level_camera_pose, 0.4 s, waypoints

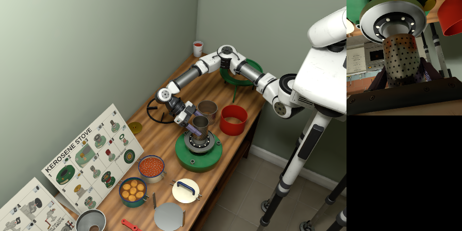R 123 1041 880, 77 53 -36, 42 0 91, 73. Base. Camera 2042, 0 74 67, 100 1 0
R531760470577553464542500591073 B500500500

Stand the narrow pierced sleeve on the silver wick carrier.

R531764469577553464542501591063 B499500500
